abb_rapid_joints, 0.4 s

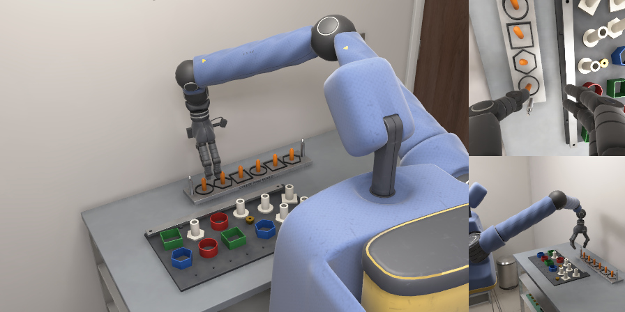R joints 116 1 -123 74 -71 38 -19, 858 77 932, -8 -4 -100, -100 5 8, 63, tips 0 -44 177, 15 42 178, -15 42 178. Torso joints 562. Base. Camera -563 487 1822, 82 -29 -50, -36 -93 -6
MoveAbsJ [116.3,1.3,-123.1,73.6,-70.9,37.5,-18.5], vmax, fine, tool0;
g_MoveTo 63.2;
Set_thumb [0.0,-43.7,176.6];
Set_index [15.2,42.1,178.4];
Set_middle [-15.2,41.8,178.0];
Set_torso [562.1];
Set_base [0.0,0.0,0.0];

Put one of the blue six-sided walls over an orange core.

MoveAbsJ [116.3,12.4,-114.9,94.0,-70.3,27.2,6.8], vmax, fine, tool0;
g_MoveTo 65.1;
Set_thumb [0.0,-44.7,176.6];
Set_index [15.2,43.3,178.4];
Set_middle [-15.2,43.0,177.8];
Set_base [0.0,0.1,0.0];
